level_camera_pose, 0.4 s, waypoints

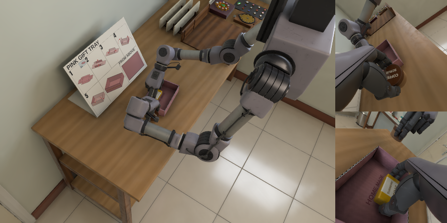R 32 1270 965, -5 99 -11, -41 -12 -91, 72, tips 15 4 125, 25 91 125, 5 91 125, -12 43 56, -28 40 51. L 15 1190 782, -1 100 0, -44 0 -90, 43, tips 15 -19 124, 23 -80 125, 5 -76 125, -12 -43 55, -28 -40 51. Base. Camera 1292, 6 82 56, 100 -7 0
R508817491495599489459488409072t500500500i500500500m500500500r500500500l500500500 L504797446499600500456500410043t500500500i500500500m500500500r500500500l500500500 B500500500

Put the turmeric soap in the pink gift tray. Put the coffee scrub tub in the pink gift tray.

R508818491495599489461488409081t500496500i500502500m500504500r500499501l501499501 L504797446499600500456500410028t502478495i499513498m500510497
